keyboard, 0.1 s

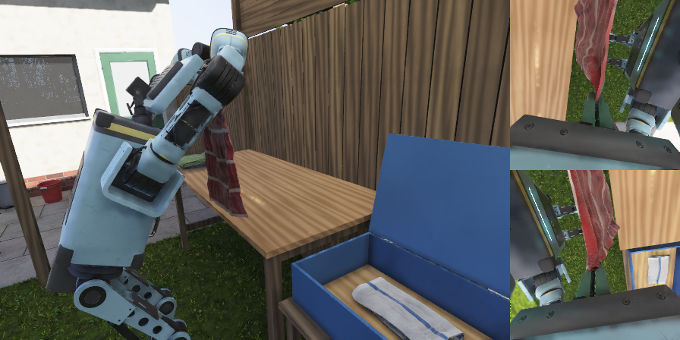R -116 60 1030, -19 98 -10, 86 21 47, 4. L -245 62 1258, -19 98 -10, -86 -22 -46, 3. Base. Camera 776, -2 28 96, 100 6 0

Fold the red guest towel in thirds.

R> a2 f3 s1 j1 x1 L> a2 f3 s1 j1
